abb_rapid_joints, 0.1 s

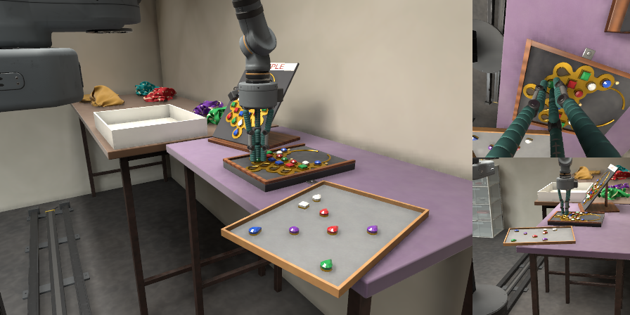R joints 2 -21 63 93 -6 28 41, 590 123 42, -1 0 -100, 50 87 -1, 16. Torso joints 841. Camera 98 -652 325, 46 84 -30, 87 -49 -3
MoveAbsJ [1.8,-20.5,63.2,93.2,-6.5,28.2,40.9], vmax, fine, tool0;
g_MoveTo 16.4;
Set_torso [840.5];

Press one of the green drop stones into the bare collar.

MoveAbsJ [1.6,-20.2,65.2,91.5,-6.3,27.9,40.8], vmax, fine, tool0;
g_MoveTo 9.9;
